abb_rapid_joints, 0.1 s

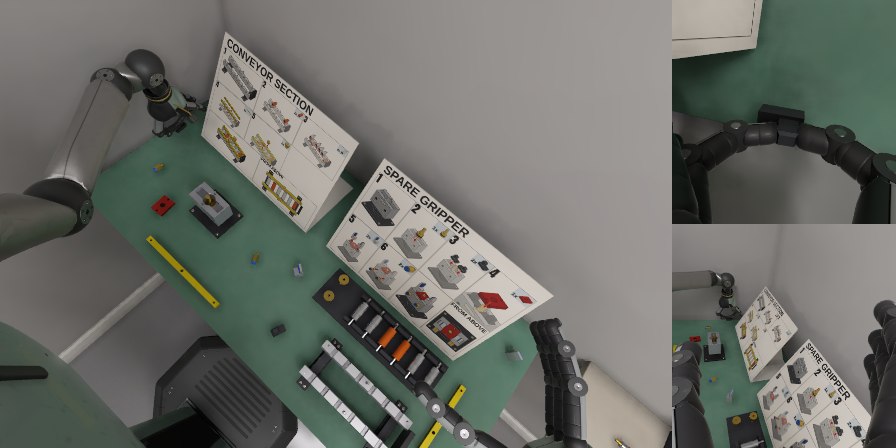R joints -15 45 46 130 -66 37 136, 415 -259 497, 43 90 -7, 87 -39 29, 126, tips 0 -75 145, 23 74 147, 0 74 147, -23 74 147. L joints 20 20 31 64 -39 -84 9, 527 562 41, 8 10 -99, -99 -11 -9, 9, tips 0 16 129, 23 -89 140, 0 -11 131, -23 -88 140. Torso joints 923. Base. Camera 283 -101 888, 35 16 -92, 64 -76 11
T_ROB_R: MoveAbsJ [-15.1,44.8,46.0,129.9,-66.2,36.8,135.6], vmax, fine, tool0;
T_ROB_R: g_MoveTo 126.1;
T_ROB_R: Set_thumb [0.0,-75.3,145.1];
T_ROB_R: Set_index [23.0,73.6,146.7];
T_ROB_R: Set_middle [0.0,73.6,146.7];
T_ROB_R: Set_ring [-23.0,73.6,146.7];
T_ROB_L: MoveAbsJ [19.9,20.4,31.5,64.5,-38.8,-83.8,9.3], vmax, fine, tool0;
T_ROB_L: g_MoveTo 9.1;
T_ROB_L: Set_thumb [0.0,16.2,128.9];
T_ROB_L: Set_index [23.0,-88.6,140.2];
T_ROB_L: Set_middle [0.0,-10.6,130.5];
T_ROB_L: Set_ring [-23.0,-88.2,140.2];
Set_torso [923.1];
Set_base [0.0,0.0,0.0];

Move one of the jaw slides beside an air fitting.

T_ROB_R: MoveAbsJ [-15.0,44.9,45.9,129.8,-66.2,36.8,135.5], vmax, fine, tool0;
T_ROB_L: MoveAbsJ [14.6,14.7,37.1,75.9,-39.4,-89.9,13.6], vmax, fine, tool0;
T_ROB_L: g_MoveTo 0.0;
T_ROB_L: Set_thumb [0.0,9.9,125.7];
T_ROB_L: Set_index [23.0,-85.8,141.3];
T_ROB_L: Set_middle [0.0,-1.3,125.1];
T_ROB_L: Set_ring [-23.0,-83.8,142.6];
